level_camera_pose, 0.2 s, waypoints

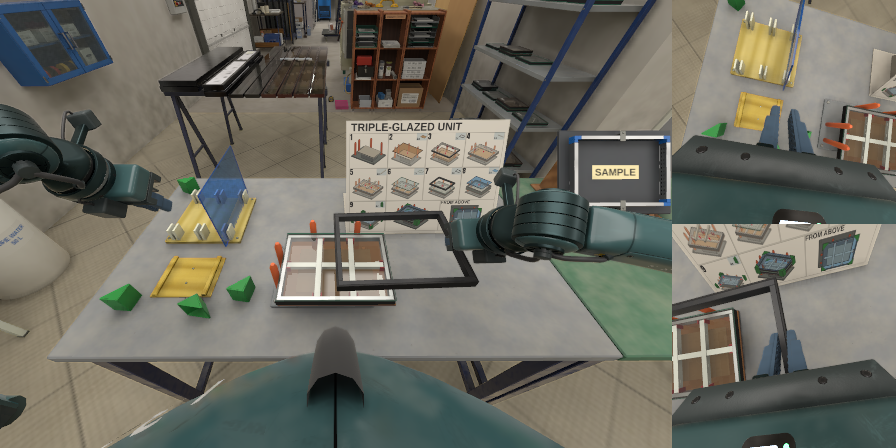R 238 365 318, -2 82 57, 100 0 4, 10. L -327 290 341, 1 84 54, 100 -1 -1, 14. Base. Head 0 45. Camera 549, 0 71 71, 100 0 0
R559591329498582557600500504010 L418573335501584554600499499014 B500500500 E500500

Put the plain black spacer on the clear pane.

R547594330498582557600500503007
